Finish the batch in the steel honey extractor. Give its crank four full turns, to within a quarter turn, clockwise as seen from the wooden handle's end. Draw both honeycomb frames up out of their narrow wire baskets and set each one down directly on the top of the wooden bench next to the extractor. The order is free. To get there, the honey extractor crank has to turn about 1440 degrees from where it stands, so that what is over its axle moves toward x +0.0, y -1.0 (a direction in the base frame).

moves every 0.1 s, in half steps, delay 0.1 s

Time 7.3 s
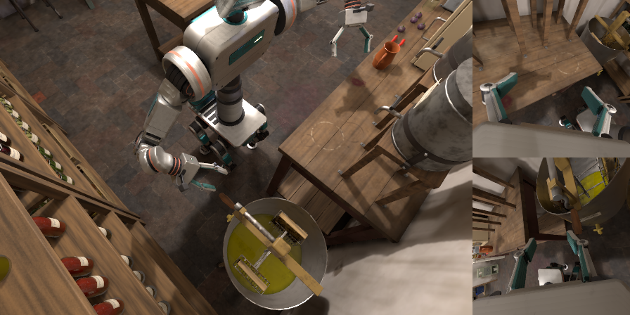C566 R475722321573568496444556439075e392738367 L624693461513570430402500481144e608695575

R491594451478508509500e503534557
R494570463483506507500
R497542479
hold
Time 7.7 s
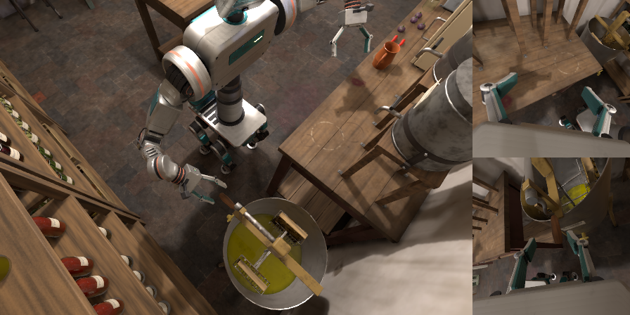C566 R474737313569570485439546436075e392744377 L624693461513570430402500481144e608695575

hold
hold
hold
R508510497500500500485
R518524496
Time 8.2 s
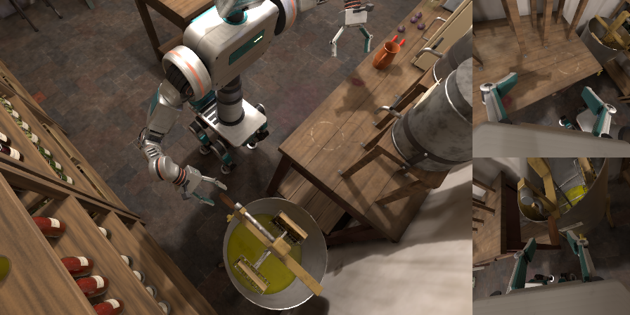C566 R474738312569571483438545435075e392745378 L624693461513570430402500481144e608695575

R531540491
R542554488
R546556485
R547552488
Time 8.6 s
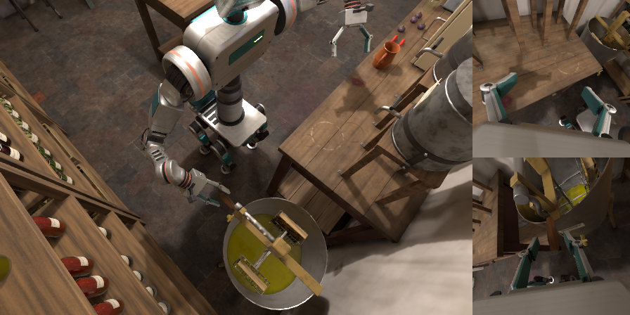C566 R479745311569571484438545435060e395747379 L624693461513570430402500481144e608695575

R539542488
R532534494e527518505
R521520495
R510510498
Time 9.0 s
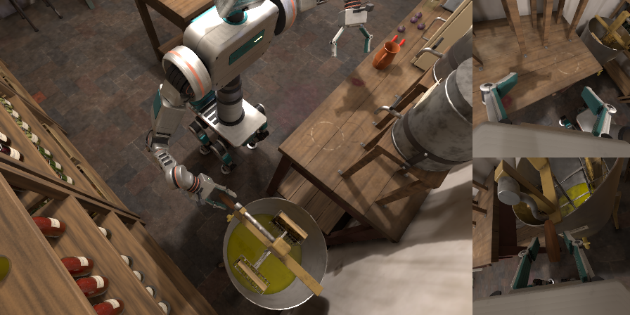C566 R485752309569571483438545435060e399750379 L624693461513570430402500481144e608695575

hold
R500502500500500500463
hold
hold
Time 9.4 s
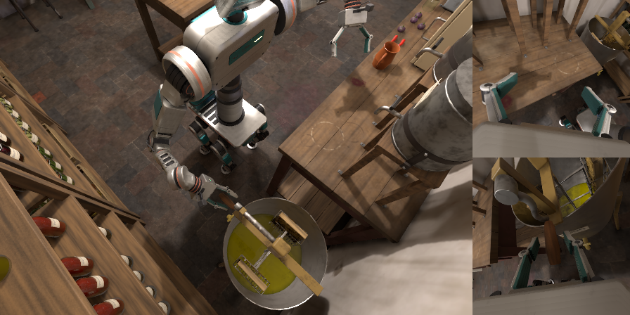C566 R486753309569571483438545435054e401751379 L624693461513570430402500481144e608695575

hold
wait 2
R501498503500500500493
R499498502500500500504
hold
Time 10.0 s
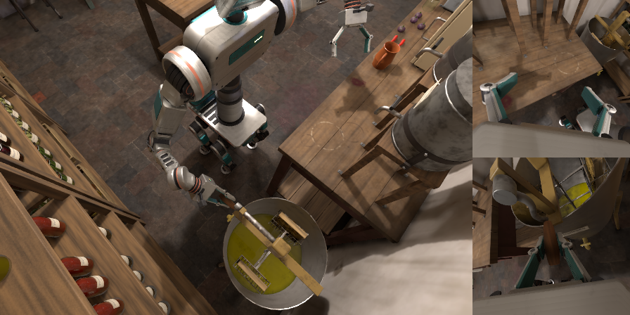C566 R486753308569571483438545436028e401751379 L624693461513570430402500481144e608695575

hold
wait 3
R512500513e492498503
R526498529e487494503
R548490551
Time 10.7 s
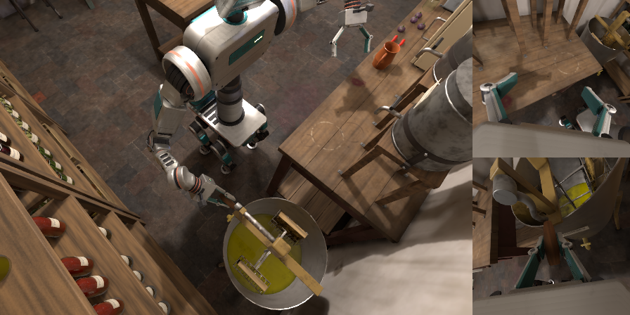C566 R486753309569571483438545436028e400751379 L624693461513570430402500481144e608695575

R567474572e495494493
R578444582e496484469
R576412581
R561386566
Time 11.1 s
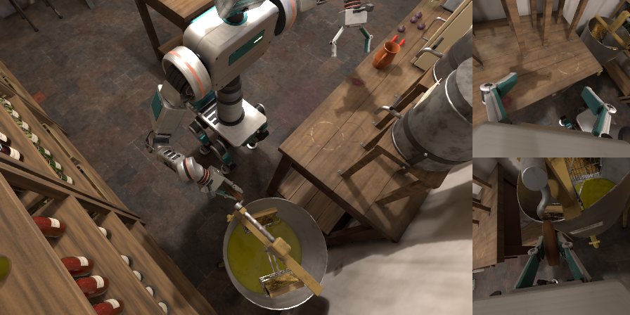C566 R496749318569571483438546436028e399750379 L624693461513571430402500481144e608695575

R542372546
R518366522
R496364498e512428396
R474370476e505426411
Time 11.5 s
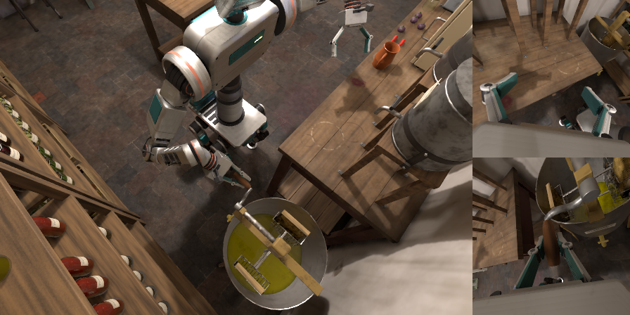C566 R502729325569571484438545436028e401742364 L624693461513570430402500481144e608695575

R455378455
R438396437
R426416425
R415446415e462452486
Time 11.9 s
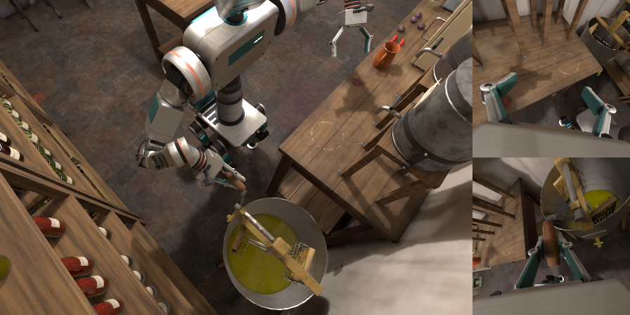C566 R494712317569571485439546436028e400731352 L624693460513570430402500481144e608696575

R407474409e462470503
R405510405e466490519
R406544406
R417582416
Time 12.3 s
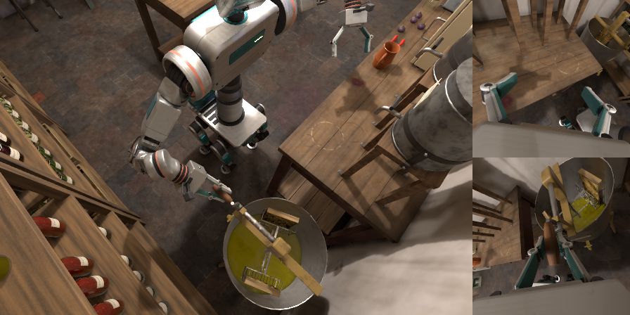C566 R481708303570570485439546435028e395725351 L624693461513570430402500481144e608696575

R432608430
R455626452e495554558
R474634476e504562563
R499636502e513568567
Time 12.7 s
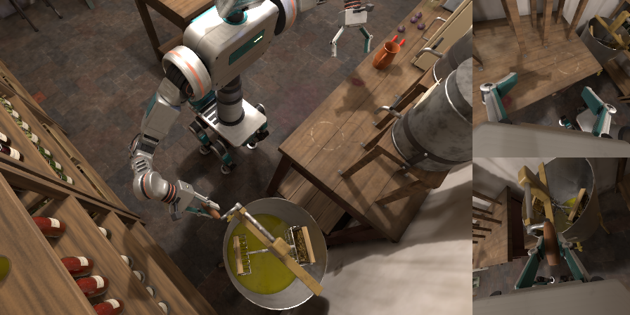C566 R470725292570570484439546436028e392730358 L624693461513570430402500481144e608696575

R520634523e520570571
R540620545
R556604562
R572580579
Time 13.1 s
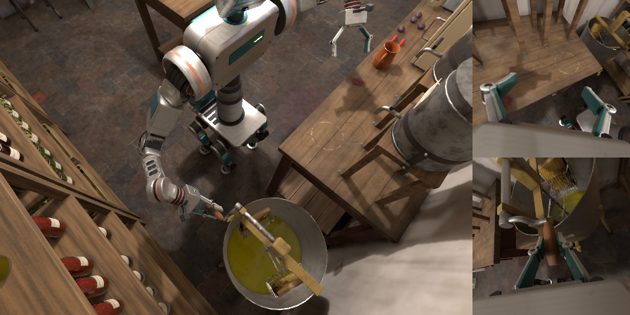C566 R474746296569570484439546436028e395742369 L624693461513570430402500481144e608695575

R583556589e533550559
R591522595e522532540
R595490600e510514516
R592452598e504496484
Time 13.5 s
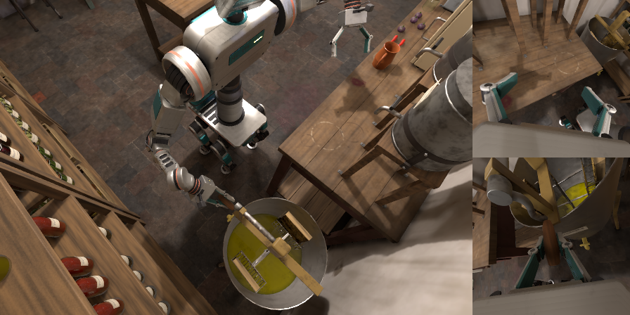C566 R487754309568571483438545436028e399750379 L624693461513571430402500481144e608695575

R585418590e494474450
R568392574e498456419
R548376556e504444399
R525368530e511438394
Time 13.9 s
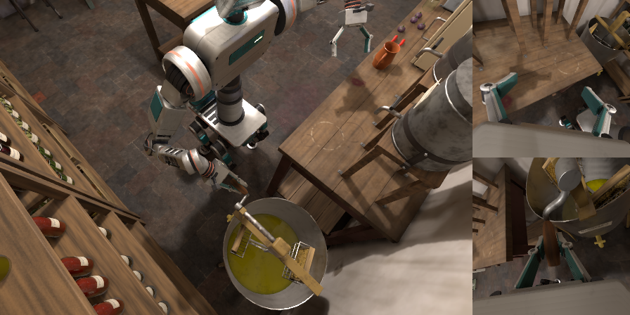C566 R500742323569570483438545436028e399748374 L624693461514570430402500481144e608695575

R503366508e511428394
R481368484e504422403
R462374465e494420419
R445390445
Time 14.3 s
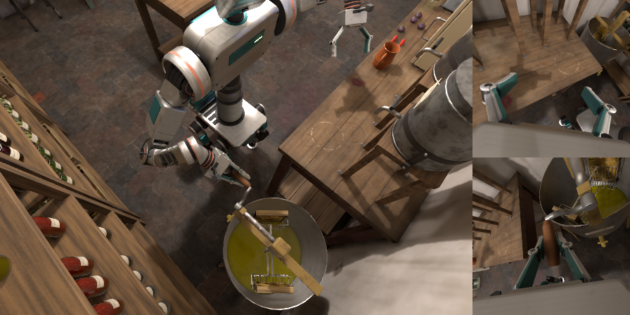C566 R500721323569571484438546436028e401737357 L624693461513570430402500481144e608696575

R428408430
R416434418
R409462409e462464499
R405498405e464482513
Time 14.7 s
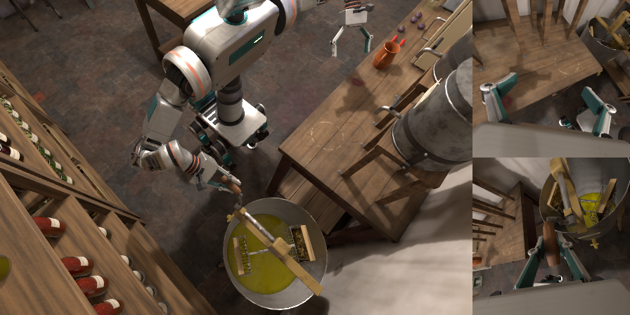C566 R489708312569570485439546436028e397727350 L624693461513570430402500481144e608696575

R405532403e469502527
R414570412e474520538
R426598425
R446622446
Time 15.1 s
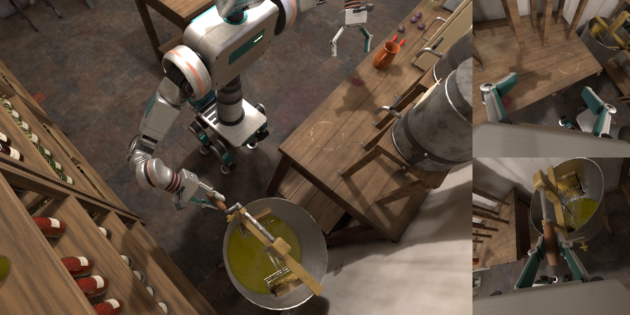C566 R475713297570570484439546435028e392725353 L624693461513570430402500481144e608696575

R468634466
R491636491e510566565
R512634515e520572568
R535624538 L500500500
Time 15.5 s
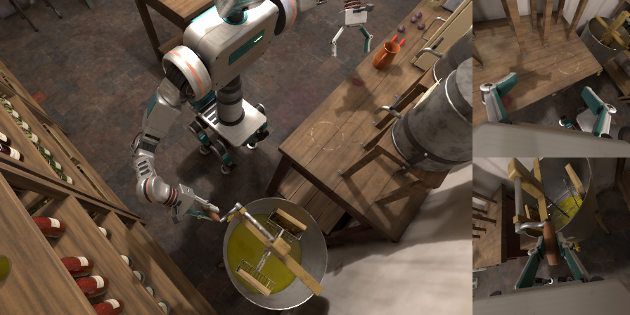C566 R470734292570570484439546436028e391734363 L624693461513570430402500481144e608696575

R551608555
R562584567
R565556571e527546554
R556532562
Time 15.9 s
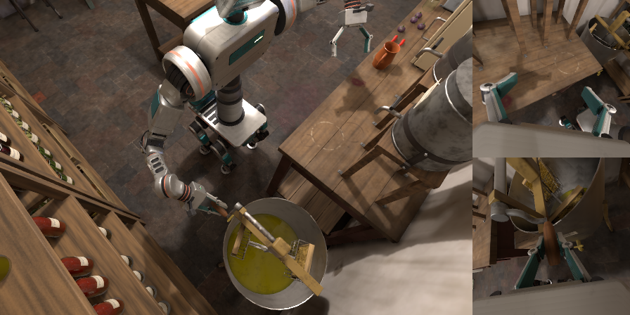C566 R479750301569570483438545436028e395745374 L624693461513570430402500481144e608696575

R545514549
R526504529
hold
hold
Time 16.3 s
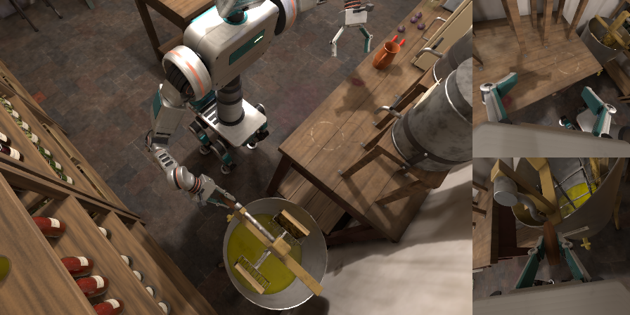C566 R486753308569570483438545436028e399749379 L624693461513570430402500481144e608696575

R498502499
hold
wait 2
R512504513
R524502528
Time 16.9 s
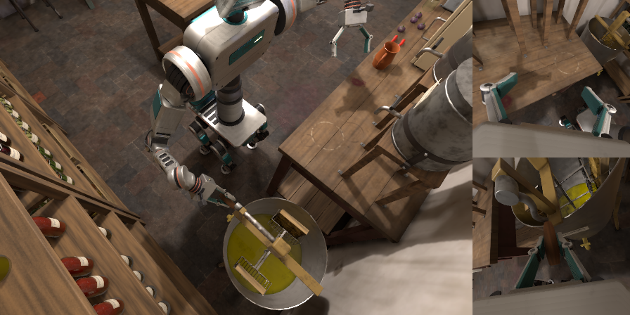C566 R486753308569571483438545435028e399749378 L624693461513570430402500481144e608696575

R548494551e505506507
R569478573e502500496
R580448585e504490475
R579416584e498470441
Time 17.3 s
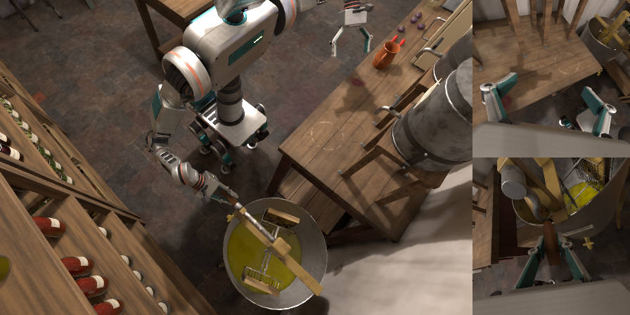C566 R490753313568571483437544436028e399750379 L624693461513571430402500481144e608696575

R562386567e500450411
R541370548
R516366522
R497366501
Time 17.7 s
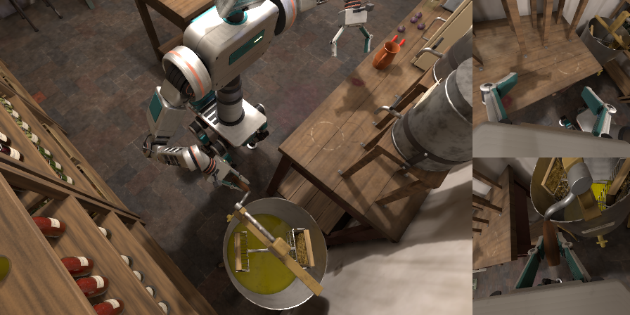C566 R501737324569571483438545436028e399744368 L624693461513570430402500481144e608695575

R476372477
R456378458e491424428
R439398438e480432450
R424418424e472442470
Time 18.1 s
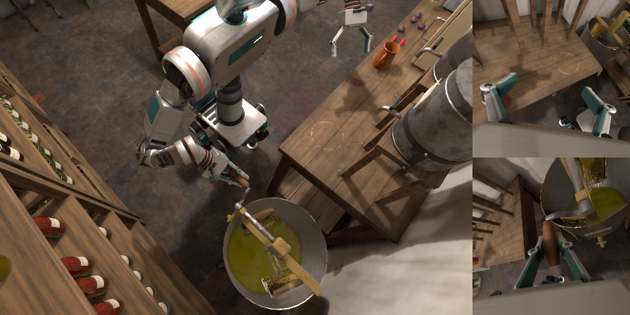C566 R498717321569571484438546436028e399732353 L624693461513570430402500481144e608696575

R413446414e465456489
R406476406e463472506
R405514405e465492520
R408548407
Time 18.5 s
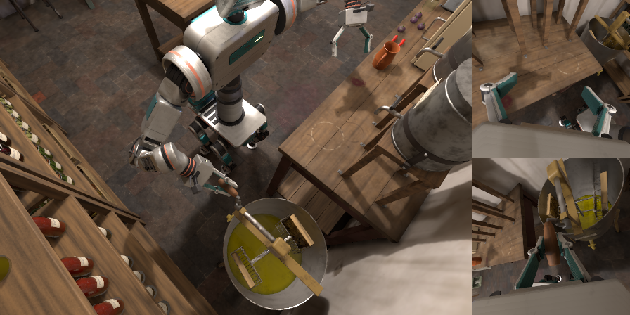C566 R486707308569570485439546436028e395725350 L624693461513570430402500481144e608696575

R419584417
R434608431
R455624455
R476634477e505562561
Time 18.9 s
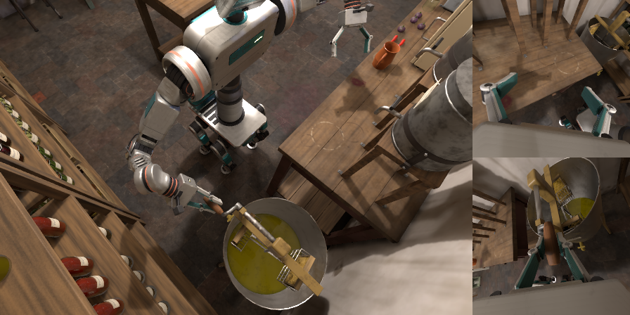C566 R473717294570570484439546436028e390727356 L624693461513570430402500481144e608696575

R501634503
R520632523
R542620546
R556604562e529566571
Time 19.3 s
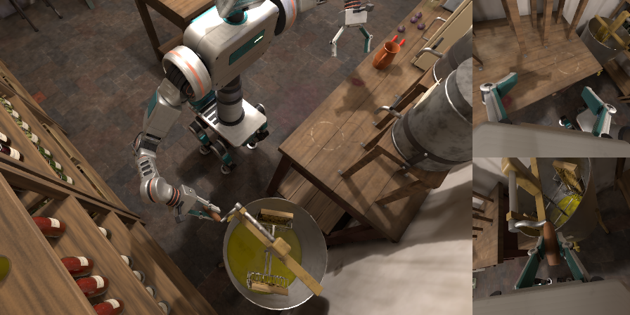C566 R471739293569570484438546436028e392738367 L624693461513570430402500481144e608696575

R571580576e534560566
R581556588e534552557
R589524594e530538542
R594492599e518520518
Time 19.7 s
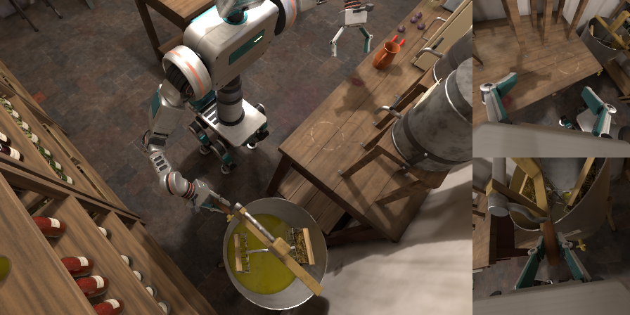C566 R482753304569571483438545436028e397748377 L624693461513570430402500481144e608695575

R592454598e505496485
R585418590
R568388574e500458420
R550372556e497436395
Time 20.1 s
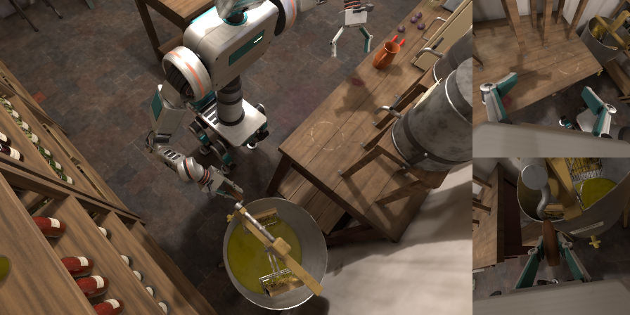C566 R496750319569570484438546436028e399750378 L624693461514571430402500481144e608696575

R525366530e498424387
R503362508e502420389
R481368484
R462376465
